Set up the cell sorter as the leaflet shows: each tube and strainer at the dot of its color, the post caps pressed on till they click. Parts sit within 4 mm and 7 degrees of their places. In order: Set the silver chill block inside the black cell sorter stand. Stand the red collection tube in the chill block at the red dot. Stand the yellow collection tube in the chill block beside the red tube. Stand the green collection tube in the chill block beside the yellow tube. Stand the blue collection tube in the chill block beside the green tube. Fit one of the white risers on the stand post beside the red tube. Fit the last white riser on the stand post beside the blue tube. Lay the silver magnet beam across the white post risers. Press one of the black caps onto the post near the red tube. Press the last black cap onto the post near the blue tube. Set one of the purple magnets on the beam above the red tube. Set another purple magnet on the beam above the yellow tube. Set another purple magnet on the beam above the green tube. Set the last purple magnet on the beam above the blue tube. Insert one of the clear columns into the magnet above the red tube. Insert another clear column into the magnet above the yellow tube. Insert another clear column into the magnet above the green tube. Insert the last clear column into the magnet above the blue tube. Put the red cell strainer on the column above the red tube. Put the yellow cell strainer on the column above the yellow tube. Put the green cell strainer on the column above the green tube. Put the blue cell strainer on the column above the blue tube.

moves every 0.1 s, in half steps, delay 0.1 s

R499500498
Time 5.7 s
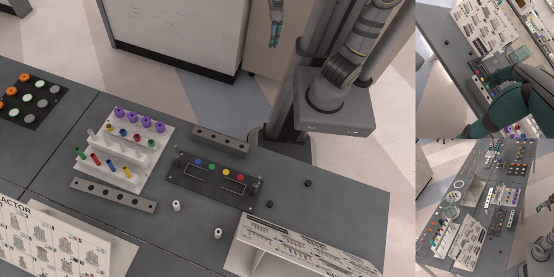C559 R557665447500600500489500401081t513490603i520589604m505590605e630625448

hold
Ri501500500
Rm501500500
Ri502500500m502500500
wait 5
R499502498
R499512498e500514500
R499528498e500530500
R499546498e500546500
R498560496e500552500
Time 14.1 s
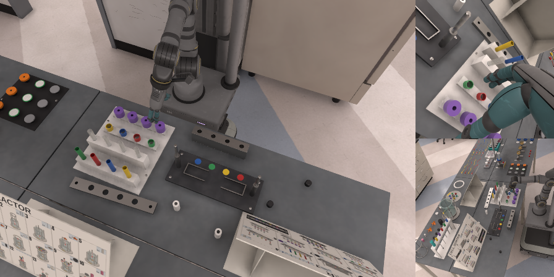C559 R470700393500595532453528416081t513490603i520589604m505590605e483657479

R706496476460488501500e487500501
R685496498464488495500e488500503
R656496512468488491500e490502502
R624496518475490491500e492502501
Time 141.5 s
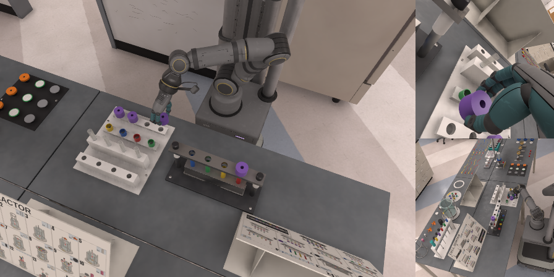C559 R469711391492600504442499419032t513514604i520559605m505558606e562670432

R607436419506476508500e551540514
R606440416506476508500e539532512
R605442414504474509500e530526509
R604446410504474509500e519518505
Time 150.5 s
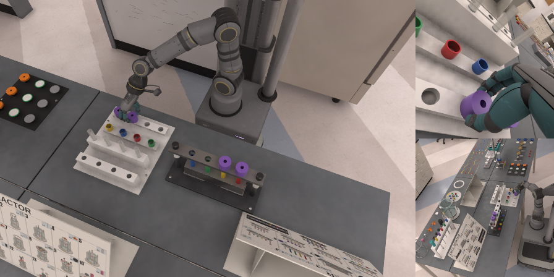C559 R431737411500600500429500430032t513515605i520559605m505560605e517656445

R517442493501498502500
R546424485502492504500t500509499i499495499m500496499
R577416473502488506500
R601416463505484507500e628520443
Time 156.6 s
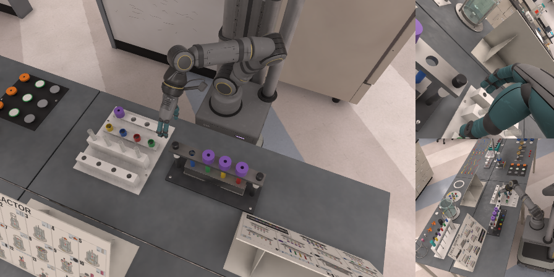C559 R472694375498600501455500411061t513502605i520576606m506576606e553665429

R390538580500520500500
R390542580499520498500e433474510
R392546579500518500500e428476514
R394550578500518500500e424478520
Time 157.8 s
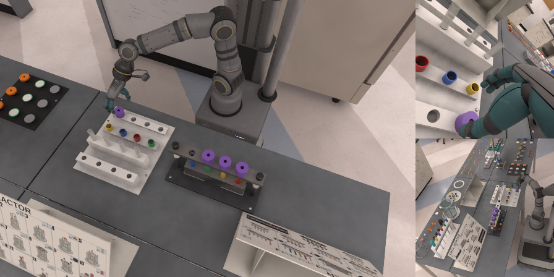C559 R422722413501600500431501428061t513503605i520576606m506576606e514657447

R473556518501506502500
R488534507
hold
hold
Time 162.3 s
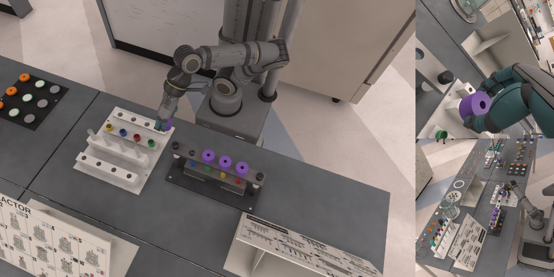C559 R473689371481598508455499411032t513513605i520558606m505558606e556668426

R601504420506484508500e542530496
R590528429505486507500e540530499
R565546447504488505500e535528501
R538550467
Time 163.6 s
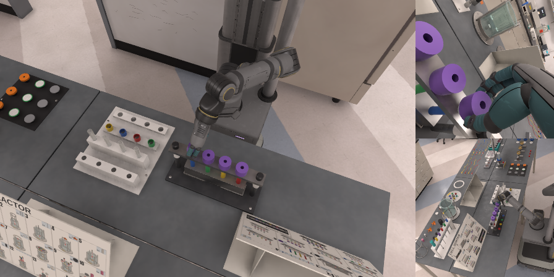C559 R493696355474596510465500406032t513513605i520558606m505558606e566676426

R498510494505500511500
R498510496
R501508497
R502504499
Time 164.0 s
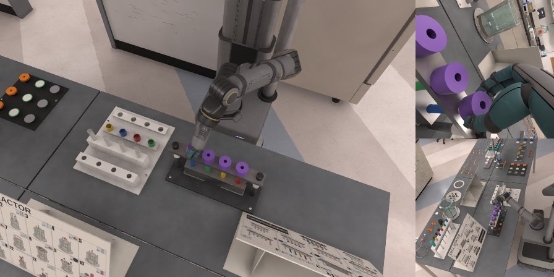C559 R493698355469594512465500406032t513513605i520558606m505558606e568677425

R504504498498500496500
R502502499497500493500
R494504500492500481500
R488504503489500472500
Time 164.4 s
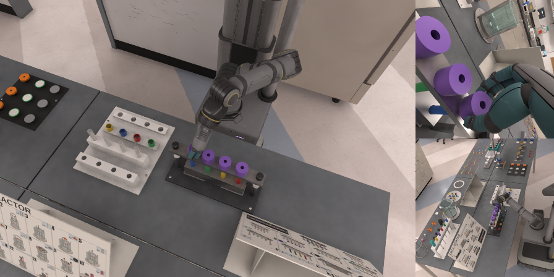C559 R494699355470595511465500406032t513513605i520558606m505558606e568678426

R484508504488500466500
R485508506489500468500e466470505
R487508505490500471500
R489506505492500481500
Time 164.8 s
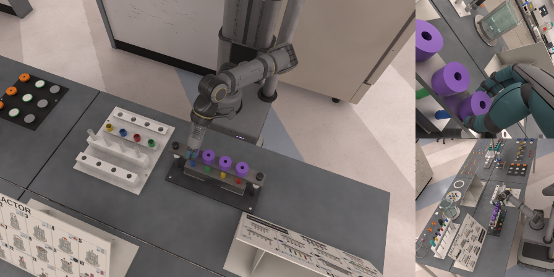C559 R493700355486599505465500406032t513513605i520558606m505558606e563672427

R494504500495500489500
hold
R497502499
hold
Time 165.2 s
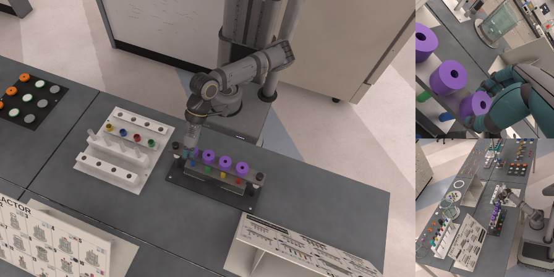C559 R492701355495600502465500406032t513513605i520558605m505558606e560670428

hold
Rt500505499i499498499m500498499
R498500501t500501500i500499500m500499500
Rt500499500i500501500m500501500
R498496501t500498500i500502500m500502500
R497484499t500498500i500503500m500503500
R496470500t500497500i500503500m500503500
R481452501500502500500t500494500i500510500m500511500
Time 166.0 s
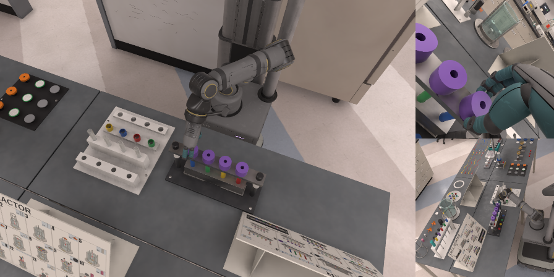C559 R492700355495600502465500406037t513511605i520560605m505560606e560670428

R459444506499506498500t500493500i500512500m500512500e468484485
R421458513499512498500t500496500m500510499e450478477
R389484520498518496500t500500499e436476475
R368514526498520496500t500501500e424474479
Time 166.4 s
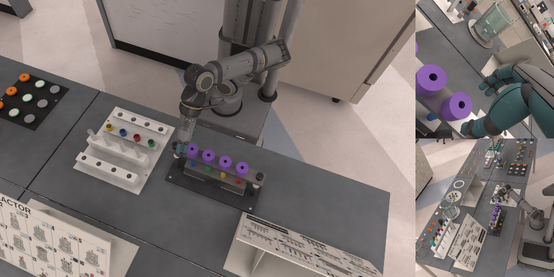C559 R487692356495600502463500407054t513504605i520571605m505571606e555668426

R362530526497522497500t500501500e420474483
R364544526497520497500e417478487
R368554526497520497500e417482487
R382566523498518496500e422490484
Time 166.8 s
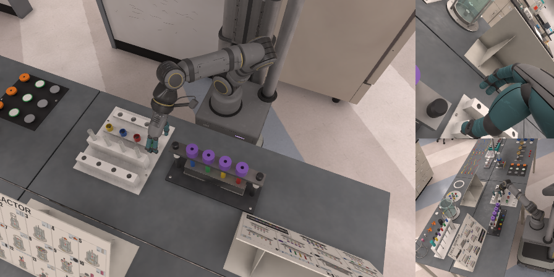C559 R465696360498600501452500412055t513506605i520573605m505573605e542663423

R398570520499516498500
R429566512497512499500
R455554507
R480534504498504501500
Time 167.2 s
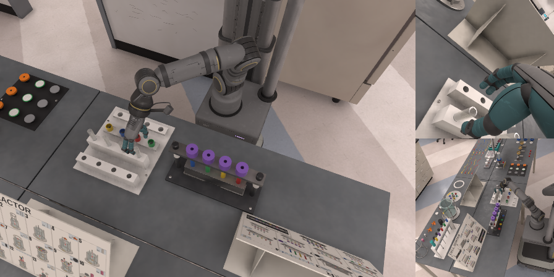C559 R447707364500600501444501417055t513506605i520573605m505573605e530662420

R492518501
hold
hold
hold
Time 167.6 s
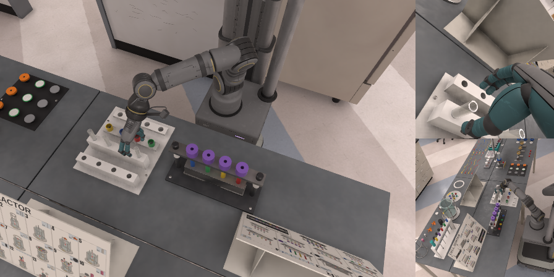C559 R445711364500600500443500418055t513506605i520573605m505573605e529662420

R500516500
R500532500
R500542500
R500540500502500499500
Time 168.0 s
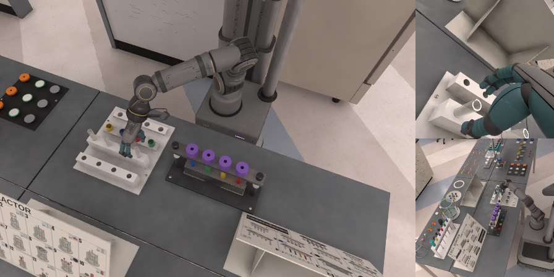C559 R445714364500600500443500418055t513506605i520573605m505573605e529662420

R498526501
hold
hold
hold
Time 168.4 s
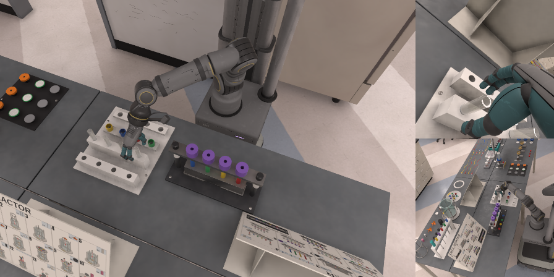C559 R445718365500600501443501418055t513506605i520573605m505573605e528662419

Rt501506500i497494500m498495500
Rt501510500i498496500m498497501
Rt500511501i500493500m498494500
Rt500510500i501493500m499493499
Rt501510500i501493500
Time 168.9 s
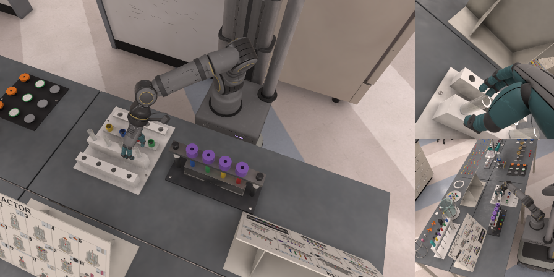C559 R445718365500600501443501418040t513515605i519567605m503568605e528662419

Rt501510499i500493499m500494499
Rt501510499i500493499m500495499
Rt501509499i499494499m500495499
Rt501508499i499495499m500495499
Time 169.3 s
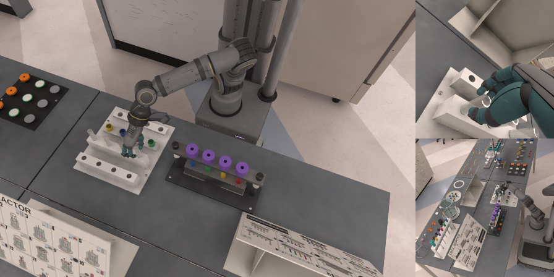C559 R445718365500600501443501418020t514527604i519558605m503561604e528662419

Rt502508498i499495499m500495499
Rt501510497i500495499m500495499
Rt500510497m501496499
Rt499510497i500495499m501496499
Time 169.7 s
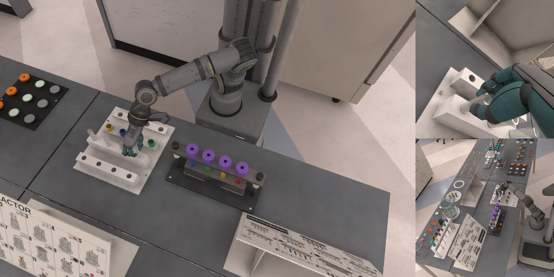C559 R445718365500600501443501418011t515531604i519554604m503555603e528662419

Rt499510497m500496499
R499488498t501504499i500497499m500498500
R499468498
R499442498
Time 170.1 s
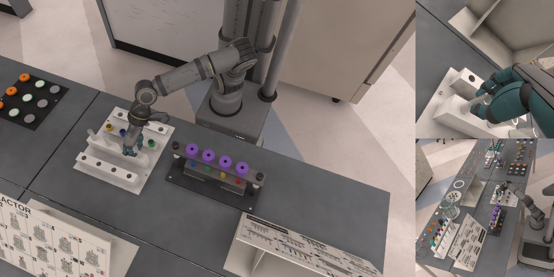C559 R445717365500600501443501418011t515531604i519554604m503553603e528662419

R499424498
R501414497
R506410493500498500500i500498500e499502498
R523410482500494500500e505502496
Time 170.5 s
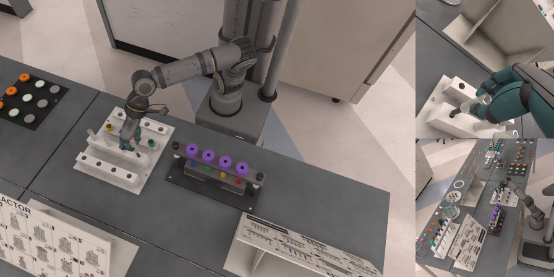C559 R445705364500600501443501418011t515531604i519554604m503553603e528662420

R549412462500490500500
R577418445500486500500
R596424435500482500500
R607428434500480500500
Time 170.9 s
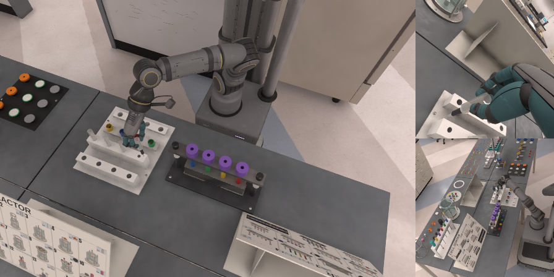C559 R454691358500600501447500415011t515531604i520555605m503553603e530662419

R615432438499480498500
R620438444499480498500
R622442450499478498500e529506501
R626444455500478500500
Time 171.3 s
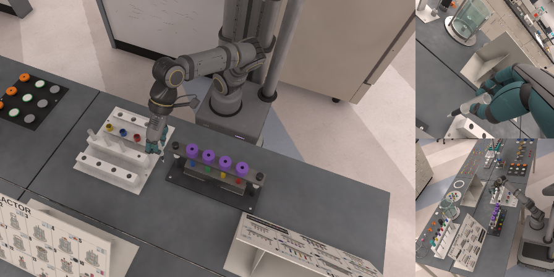C559 R473680348500600500457500410011t515531604i520555605m503553603e535663420

R629448462500478500500
R632452470500478500500
R636456479499478498500
R637460487501478497500
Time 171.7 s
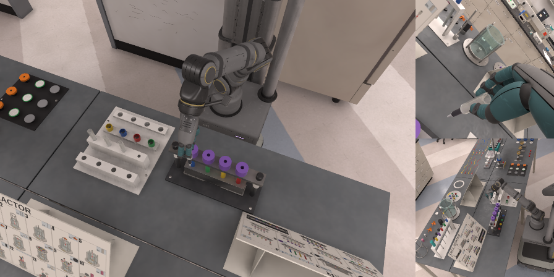C559 R494671341499600500469500405011t515531604i520555605m503553603e540663421

R640468494501476497500
R636480500501478497500
R630494505499478498500e546506529
R605510509500484500500
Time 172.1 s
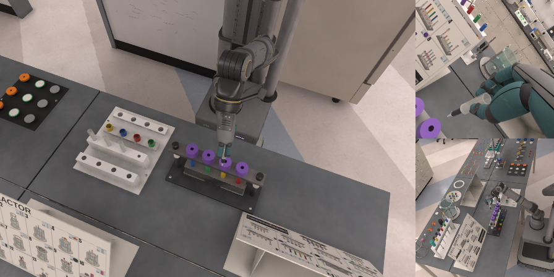C559 R518666340500600500482500402011t515531604i520555605m503553603e545664424

R573524509500488500500
R539528506
hold
R503508501
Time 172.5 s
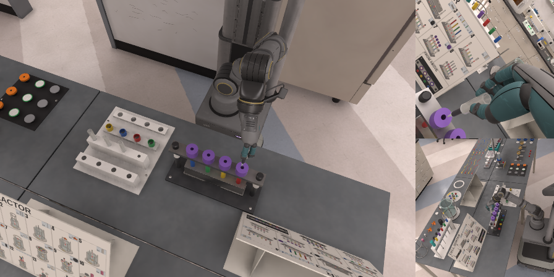C559 R530670341499600500488500401011t515531604i520555605m503553603e552665429

hold
hold
hold
R496504502497500499500
R495508504495500498500
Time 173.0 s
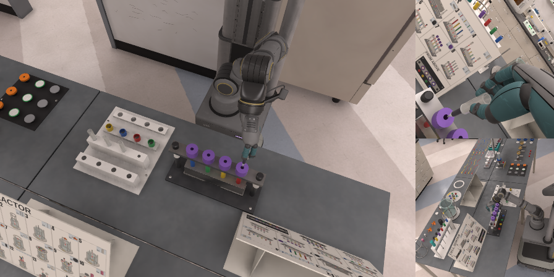C559 R531670342500600500488500401011t515531604i520555605m503553603e553665430

R495516504
R497524503
R498536501
R498546501
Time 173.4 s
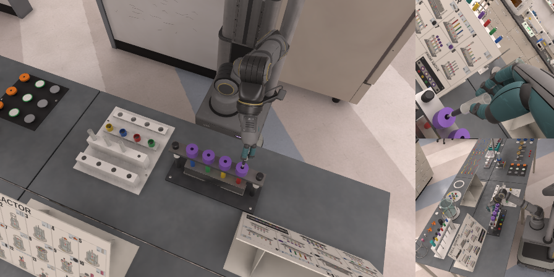C559 R530672342500600498488498401011t515531604i520555605m503553603e555665432

R498552501498500501500
R498556501
R498554501e522512512
R497548499
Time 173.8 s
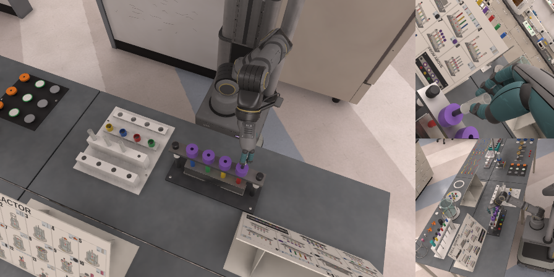C559 R530681342500600497488497401011t515531604i520555605m503553603e558666435

R497538499
R497528499
hold
hold
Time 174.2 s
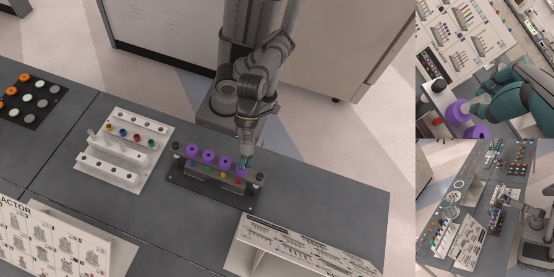C559 R530688342500600497488497401011t515531604i520555605m503553603e561668437

hold
Rt500503499i500498500
R497500499t500501500i500499500m500499500
R497498499t500499500i500501500m500501500
R497496499t500499500m500502500
R498484501t500498500i500502500m500503500
R496472502t500497500i500503500m500503500
